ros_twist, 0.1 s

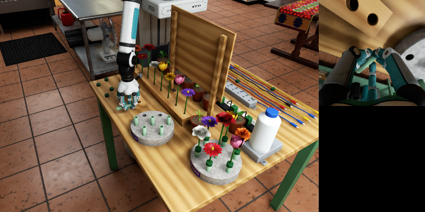R 397 -406 857, 0 0 -100, 90 -44 0, 20, tips 0 -12 146, 10 -1 145, 10 15 146, -13 21 145, -19 -8 144. Base. Camera 1276 -750 1578, -68 40 -61, 50 87 1

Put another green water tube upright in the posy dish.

twist: {linear: {x: 0.014, y: 0.059, z: 0.219}, angular: {x: -0.01, y: -0.01, z: -0.13}}
gripper: {position: 0.006}
thumb: {thumb_x: 0.000, thumb_y: 0.000, thumb_z: 0.000}
index: {index_x: 0.002, index_y: -0.012, index_z: 0.008}
middle: {middle_x: 0.013, middle_y: -0.013, middle_z: 0.001}
ring: {ring_x: 0.000, ring_y: 0.000, ring_z: 0.000}
little: {little_x: -0.003, little_y: 0.013, little_z: 0.002}
cmd_vel: {linear: {x: 0.000, y: 0.000}, angular: {z: 0.00}}
